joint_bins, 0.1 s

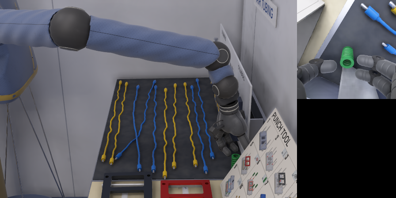R joints 103 42 -123 66 -59 18 -5, 989 -500 47, 20 8 -98, -53 85 -3, 37, tips 0 -30 158, 15 29 160, -15 28 160. Torso joints 648. Base. Camera 774 -1792 821, -5 91 -40, 100 4 -3

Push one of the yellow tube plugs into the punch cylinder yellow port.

134 132 126 136 127 127 131 61 128 128 128 128 128 128 128 128 128 128 128 128 128
